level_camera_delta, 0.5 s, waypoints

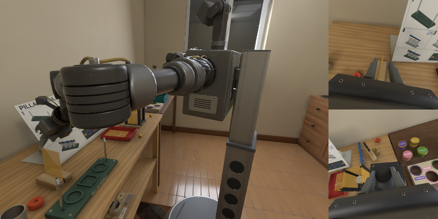R -115 223 1279, -71 68 16, 23 0 97, 41. L -409 295 538, -64 74 20, 34 4 94, 30. Base. Camera 1267, 1 30 95, 100 -2 0

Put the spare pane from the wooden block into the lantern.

R500499500500500500460 L498504496500498500500 B500500500
